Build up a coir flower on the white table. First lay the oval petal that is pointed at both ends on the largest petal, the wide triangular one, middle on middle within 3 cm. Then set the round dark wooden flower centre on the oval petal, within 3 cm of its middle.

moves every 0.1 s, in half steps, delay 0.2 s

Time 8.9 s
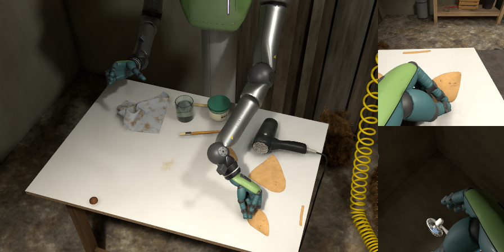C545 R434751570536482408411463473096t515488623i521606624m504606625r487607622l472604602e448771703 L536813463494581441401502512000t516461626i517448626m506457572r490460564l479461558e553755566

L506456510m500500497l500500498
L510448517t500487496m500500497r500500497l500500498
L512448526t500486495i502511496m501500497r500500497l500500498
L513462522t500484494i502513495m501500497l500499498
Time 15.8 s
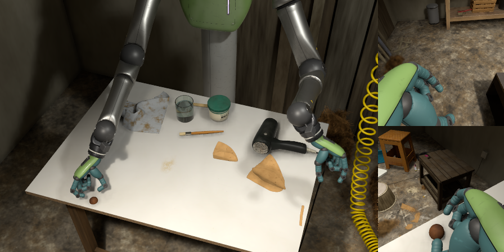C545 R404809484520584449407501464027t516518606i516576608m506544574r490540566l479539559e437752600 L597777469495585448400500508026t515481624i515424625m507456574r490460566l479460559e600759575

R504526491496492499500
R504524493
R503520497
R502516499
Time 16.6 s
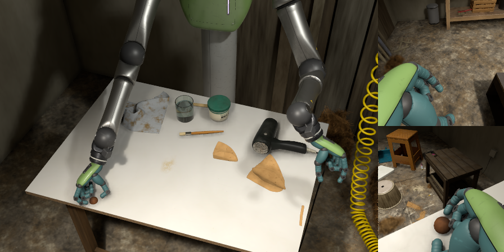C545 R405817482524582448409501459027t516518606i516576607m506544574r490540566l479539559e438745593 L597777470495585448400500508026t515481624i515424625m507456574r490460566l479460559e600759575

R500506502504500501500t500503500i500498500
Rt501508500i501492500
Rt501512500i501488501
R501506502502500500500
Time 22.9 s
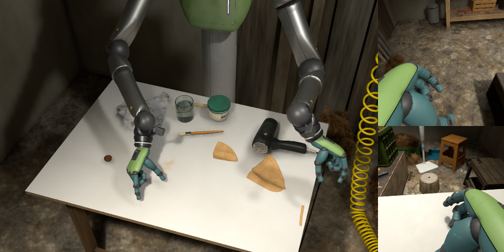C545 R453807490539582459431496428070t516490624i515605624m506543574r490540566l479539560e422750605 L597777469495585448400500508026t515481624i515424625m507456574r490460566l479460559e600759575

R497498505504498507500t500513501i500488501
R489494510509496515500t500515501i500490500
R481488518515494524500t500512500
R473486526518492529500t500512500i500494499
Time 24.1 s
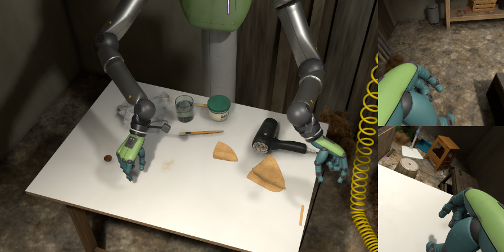C545 R439802504497599486446487417030t516516625i515577626m506543574r490540566l479539560e412739604 L597777469495585448400500508026t515481624i515424625m507456574r490460566l479460559e600759575

R472496530517492531500t499500500i499502500m500500501r500500501
R472498530518492529500i500501500
R472500530519492530500l500501500
R470500530519492531500
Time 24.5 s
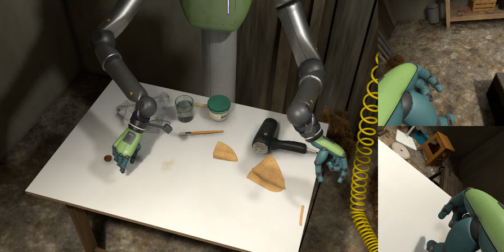C545 R431801512471596500456486411027t515518624i515575625m506544575r490540566l479538560e410736604 L597777469495585448400500508026t515481624i515424625m507456574r490460566l479460559e600759575

R470502530517492531500e495486497
R470504532517492531500
R471506532519492530500
R472508530519492530500
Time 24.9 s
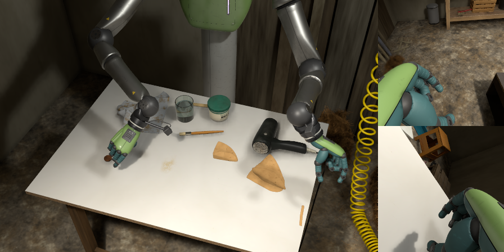C545 R424801518451587508464488407027t515518624i515575625m506543575r490540566l479539560e409733603 L597777469495585448400500508026t515481624i515424625m507456574r490460566l479460559e600759575

R470512530517490531500
R472516530517492531500
R477520525517492531500
R485522519518492529500
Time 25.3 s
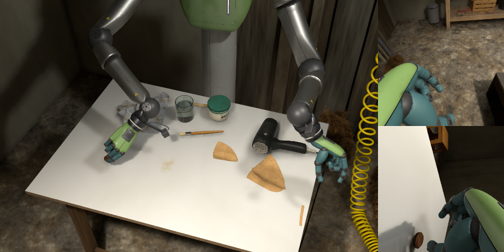C545 R416803525431571514473493404027t515518624i515575625m506543575r490540566l479539560e409734603 L597777469495585448400500508026t515481624i515424625m507456574r490460566l479460559e600759575

R491518510515494524500e518504486
R497514505510496517500
R500506500504498507500
hold
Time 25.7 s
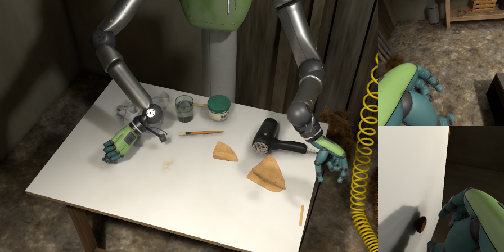C545 R413807528417553517479499402027t515518624i515575625m506543575r490540566l479539560e413735601 L597777469495585448400500508026t515481624i515424625m507456574r490460566l479460559e600759575

hold
R502502500500500500500
R502510500
R502520500
R502524499
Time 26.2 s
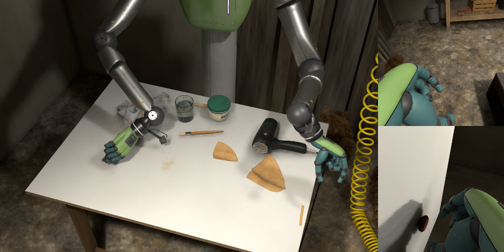C545 R413808529416552518479500402027t515518624i515575625m506543575r490540566l479539560e413736601 L597777469495585448400500508026t515481624i515424625m507456574r490460566l479460559e600759575

R502524500
R500516500
R500510500
hold
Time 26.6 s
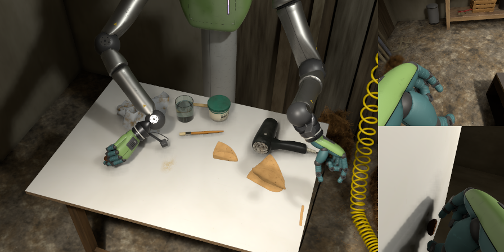C545 R413812529416552518479500402027t515518624i515575625m506543575r490540566l479539560e416739601 L597777469495585448400500508026t515481624i515424625m507456574r490460566l479460559e600759575

R500502500
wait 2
Rt500505500i499495500
Rt500511500i499490500
Rt500504500i500496500m500500499r500500499l500500499
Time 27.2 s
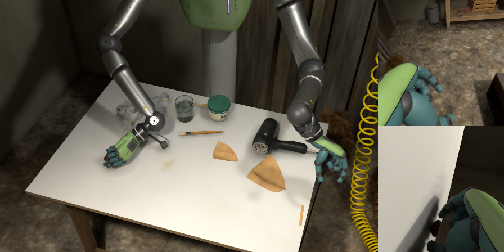C545 R413813528416552518479500402027t515518624i515575625m506543575r490540566l479539560e416739601 L597777469495585448400500508026t515481624i515424625m507456574r490460566l479460559e600759575

Ri500498500l501500500
Rt500502500i500496500
hold
Rt500504500
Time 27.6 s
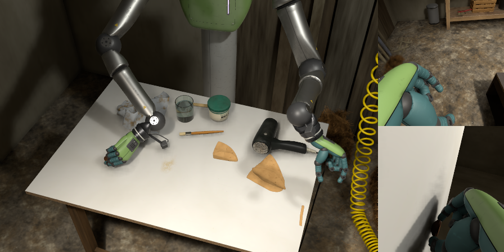C545 R413813528416552518479500402018t515524624i515569626m506543574r490540566l479539559e416739601 L597777469495585448400500508026t515481624i515424625m507456574r490460566l479460559e600759575

Rt500502500i500496499
Rt500505499i501493498m500500498r500500498l500500498
Rm500500497r500500497
R500498500t501507499i501493499m500500497l500500497
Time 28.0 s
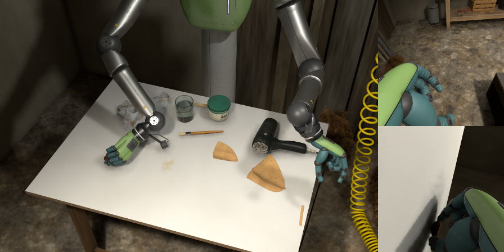C545 R413813528416552518479500402015t515525625i515566626m506543573r490540565l479539559e416739601 L597777469495585448400500508026t515481624i515424625m507456574r490460566l479460559e600759575

R500494500m500500497r500500497
R502488499m500500497r500500497l500500498
R504482499m500500497l500500498
R511478497t500505499i501494499r500501498l500501498
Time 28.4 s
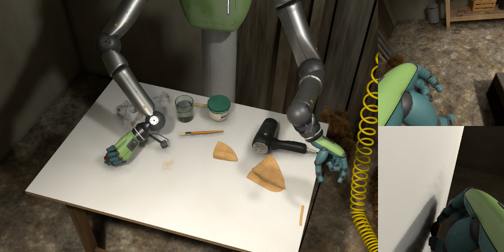C545 R413812528416552518479500402015t515525625i515566626m506543569r490540562l479539556e416739601 L597777469495585448400500508026t515481624i515424625m507456574r490460566l479460559e600759575

R518478494t500504499i501496499
R516482494t500503499m500500501r500501500l500500501
Ri500497499m500500502r500500502
R502498500
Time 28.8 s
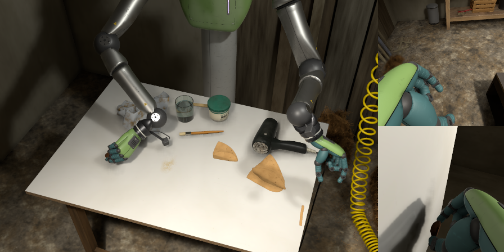C545 R416808528416552518479500402015t515525625i515566626m506543567r490541560l479540554e415737600 L597777469495585448400500508026t515481624i515424625m507456574r490460566l479460559e600759575

Rt500507499i500494499
Rm500500499r500500499l501500499
R502500499499500496500t500507499m500501498
R507500498497500489500i501493498r499501498l500501498
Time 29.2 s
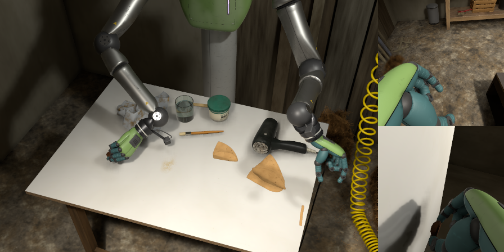C545 R417807528416552518479500402015t515525624i515566626m507543569r490541562l478540556e415737600 L597777469495585448400500508026t515481624i515424625m507456574r490460566l479460559e600759575

R516496496493500478500t500505499i501494498e484488506
R527496492489502469500t500504499i501495499l500501500
R531494489488502464500i501495499m500500501r500500501l501499501
R533496490488502464500t500507499i501494499
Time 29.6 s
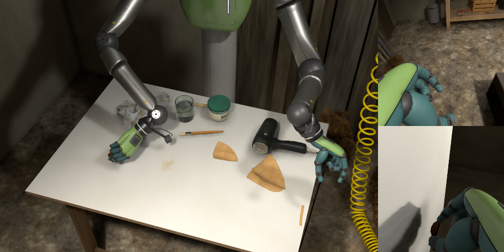C545 R420807527424562516479499402015t515525625i515566626m507544567r490542560l478541554e413735601 L597777469495585448400500509026t515481624i515424625m507456574r490460566l479460559e600759575

R533496490486502464500i501493498m500499500r501500500
R535496490486500464500m500500499r500500499l500500499
R533496492488500464500l500501499e482496516
R533496490488502464500
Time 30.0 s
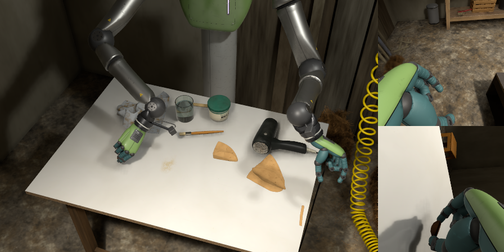C545 R428807524444582510477496403015t515525625i515566626m507544568r490541560l479540555e409736605 L597777469495585448400500509026t515481624i515424625m507456574r490460566l479460559e600759575

R533496490488502464500
R535498490487502462500
R533498490487502462500
R533498490487502462500
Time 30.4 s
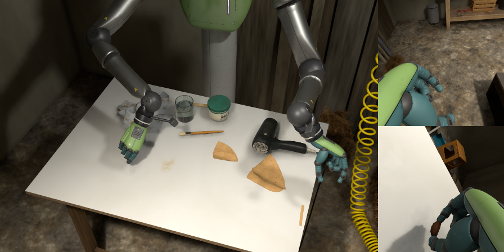C545 R437806522469595503475495403015t515525625i515565625m507544567r490541560l478541554e405736609 L597777469495585448400500509026t515481624i515424625m507456574r490460566l479460559e600759575

R533500490486502464500
R533500492488502464500e491508518
R533502492488500464500e492508517
R533500490486500464500e495514519
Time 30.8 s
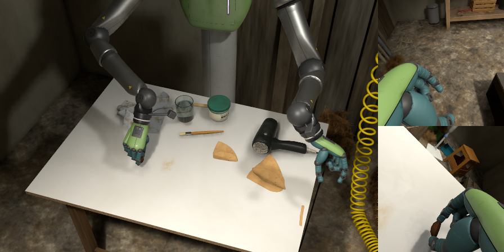C545 R445806519497600494471493404015t515525625i515565625m507544567r490541560l478541554e403739613 L597777470495585448400500509026t515481624i515424625m507456574r490460566l479460559e600759575

R533502490486502464500e499518520
R533504490488502464500
R533504490489502462500
R535504490487502462500
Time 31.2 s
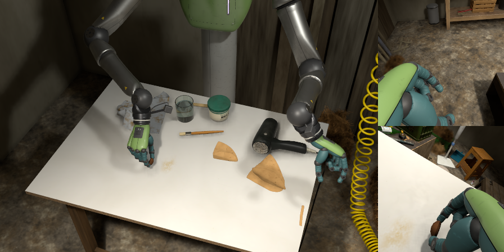C545 R454806517524596485469493405015t515525625i515565625m507544567r490541560l478541554e403742617 L597777469495585448400500509026t515481624i515424625m507456574r490460566l479460559e600759575

R535508490486502464500
R533510490486502464500
R531514491486502464500
R524520494486502464500
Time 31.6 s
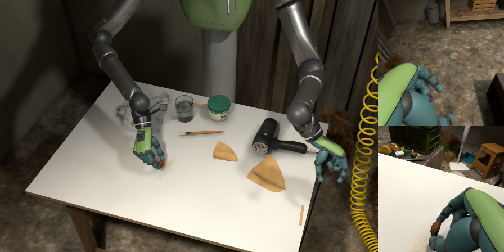C545 R462806515550584477465494406015t515525625i515565625m507544567r490541560l478541554e406749621 L597777469495585448400500508026t515481624i515424625m507456574r490460566l479460559e600759575

R516522496490502467500
R504520499492500473500
R502518500494500484500
R500512500496500493500t501507498i500494499m500500499r500501499
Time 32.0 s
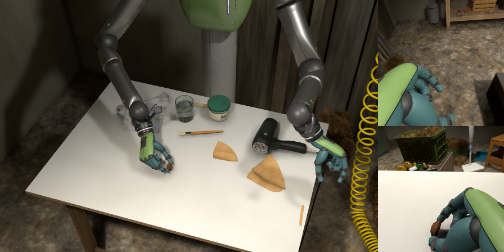C545 R468810513569566470463496407015t515525625i515565625m507544567r490541560l478541554e409753623 L597777469495585448400500508026t515481624i515424625m507456574r490460566l479460559e600759575

hold
Rt500498501i499504501m500500505r500500504l500499504
Rl500499505
Rl500499505
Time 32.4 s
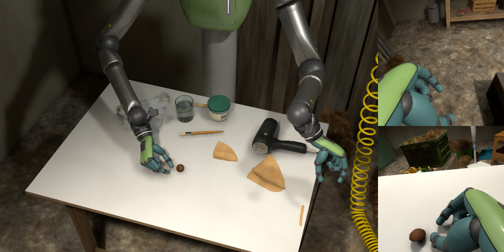C545 R468812513573561469463496407006t515531623i516561625m507544567r490542560l478540555e409754623 L597777469495585448400500508026t515481624i515424625m507456574r490460566l479460559e600759575

Rm499500502r500500502l500500504
Rm499500502r500500502l501499504
R500500500
Rm500500502r500499501 Lt500505501i500494501
Rr500499501l500500501 Lt499515502i499484502
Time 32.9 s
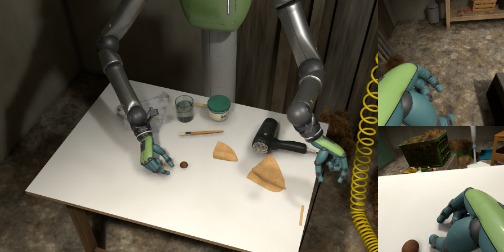C545 R468812513572561469463496407012t515528625i515565625m506544573r490541565l479539561e409754623 L597777470495585448400500508026t515481624i515424625m507456574r490460566l479460559e600759575

Lt500524500i500476500
Lt500525498i500477497
Li501486497
hold
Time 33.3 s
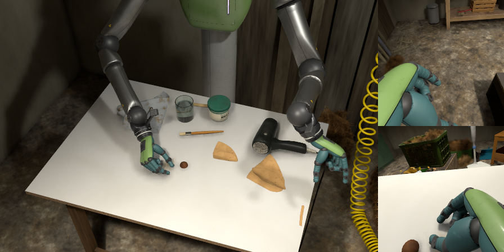C545 R468812513572561469463496407012t515528625i515565625m506544574r490540566l479538562e409754623 L597777469495585448400500508060t515504625i515401626m507456574r490460566l479460559e600759575

Rl500500499
Lt500501500
R500498500 L496500501500502500500t500493501i500504501
R500486500l500500499 L484500508500506500500t500489502i500509502
R500474500500502500500l500500499 L465500518500510500500t500486501i500511501
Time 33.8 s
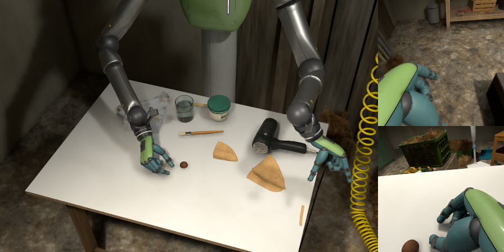C545 R468811513572561469463496407012t515528625i515565625m506544574r490540566l479538561e409754623 L597777470495585448400500509070t515511623i515395624m507456574r490460566l479460559e600759575

R498462500500506500500 L437502532500514500500i500513497
R486454499500512500500l500501499 L416504541500516500500t500495499i500512493
R464440495500520500500 L406506547500518500500t500498497i500512485e485522521
R444436492500524500500 L408508547500520500500t501494492i501511485e485518519
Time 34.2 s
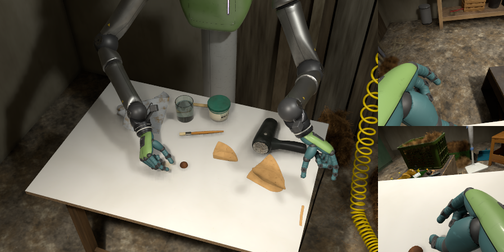C545 R466804513571561465459496409012t515528625i515565625m506544574r490540566l479539560e408755627 L583778476490585449402500519047t515497625i515413622m507456574r490460566l479460559e598763579

R431442489500524500500 L408510545502520500500t501489484i500503492e481520518
R423454487498524500500 L408512545502518500500t500490484i500503496e475518517
R427466488498524500500 L406512547500518500500t500494493i500500499e473518516
R441478490500522500500 L408514545500518500500t499499504i501506498m500500499r500500499l500500499e473518516
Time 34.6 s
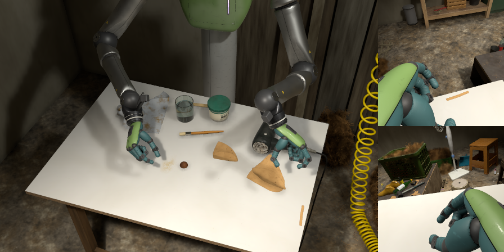C545 R451791510563561453443496418012t515528625i515565625m506544574r490540566l479539560e406756632 L562780486483586451406500533032t516486611i516421609m507456574r490460566l479460559e593767583

R457484491500520500500 L408518547502520500500t500500499i500501500m500500501r500499500l500501500e471518518
R476492496500514500500 L410518548502520500500t500498497i500502499m499500500e469516517
R490496500500508500500 L408518547500520500500t500502497i500498500m500500501r500500501e468516515
R498500500 L408522545500518500500t500499497i500499500e468514515
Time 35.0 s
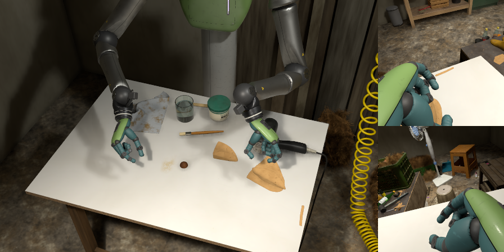C545 R441787508556561444432496427012t515528625i515565625m506544574r490540566l479539560e407757634 L542783495476586455411500546028t516484609i516425607m506457574r490459566l478461559e587771586

L408524545500518502500t500498500i500503500m500500499r500500499e466512514
L408526545501520502500t500493499i501507498m500500497r500500497l501499498
L408528545502520500500t500499499i500499500m499500500r499500500l501500500
L411530544500518500500m500500501r500500501
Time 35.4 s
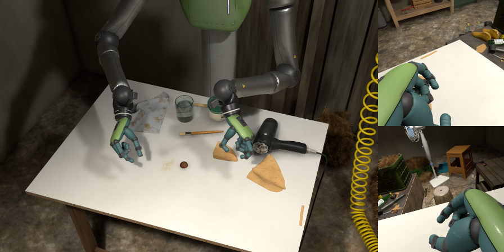C545 R441787508555561444431496428012t515528625i515565625m506544574r490540566l479539560e407758634 L518789506469586460420499560023t516480608i517429606m506456572r490460564l479461558e579774589

L411534542500518500500m500500502e466508512
L414538541500520500500e467504508
L414544539500520500500e464504512
L420546534500518500500e464504512
